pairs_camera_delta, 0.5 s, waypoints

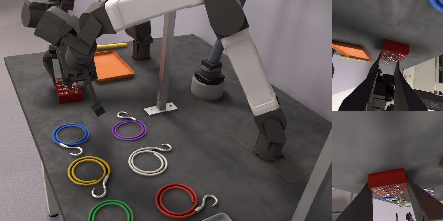R -294 -86 992, 14 99 0, 92 -13 37, 60. L -227 -68 870, -35 12 93, -91 19 -36, 32. Camera 1274, 9 -83 -55

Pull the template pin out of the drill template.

R: position x=+0 y=+0 z=+0 grip=-5 | L: position x=-15 y=-7 z=+30 rotation rx=+0.0 ry=-0.3 rz=+3.4
